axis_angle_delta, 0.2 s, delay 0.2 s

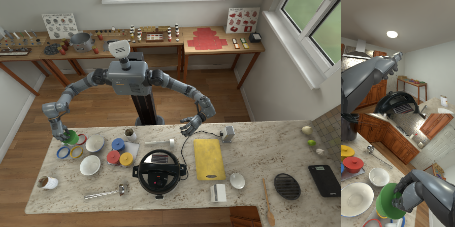R 510 -387 272, 0 0 -100, 98 18 0, 16, tips 16 29 123, 25 58 124, 6 63 125, -13 56 121. L 506 400 441, 31 -86 -41, -75 5 -66, 0, tips 67 -95 80, 27 -81 105, 6 -85 111, -16 -79 106. Base. Camera 899 373 1272, -51 -4 -86, -4 100 -1

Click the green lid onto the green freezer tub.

right position: -3.6 -9.4 -1.4; rotation: -0.04 -0.01 -1.00 3.7; gripper: 0.1; thumb: 0.2 1.8 -0.5; index: -0.1 -0.9 -0.3; middle: 0.0 -0.7 -0.2; ring: 0.0 0.0 0.0
left position: 0.0 0.0 0.0; index: 0.0 0.0 -0.1; middle: 0.0 0.0 -0.1; ring: 0.0 0.1 0.0
base: 0.0 0.0 0.0
